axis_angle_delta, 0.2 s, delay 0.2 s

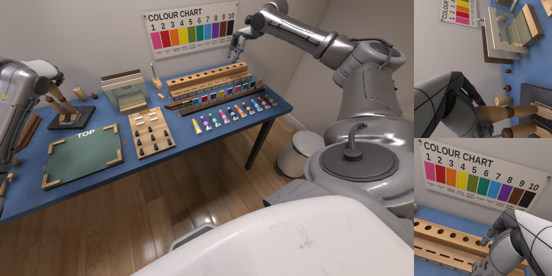R 740 -484 165, 6 34 -94, 99 -14 1, 19, tips 14 26 134, 16 76 136, 6 47 80, -11 44 71. L 835 257 170, 56 42 -71, -62 79 -3, 17, tips 15 -28 134, 16 -74 135, 7 -49 68, -11 -47 60. Base. Head -27 52. Camera 123 -35 507, 54 -28 -79, -45 -89 0

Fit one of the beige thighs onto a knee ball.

right position: 0.0 0.0 0.0; gripper: 1.9; thumb: 0.0 0.0 0.0; index: 0.0 0.0 0.0; middle: 0.0 0.0 0.0; ring: 0.0 0.0 0.0
left position: -0.7 -0.5 0.8; gripper: 2.0; thumb: 0.0 0.2 0.0; index: 0.0 -0.2 0.0; middle: 0.0 0.1 0.1; ring: 0.0 0.1 0.0
base: 0.0 0.0 0.0
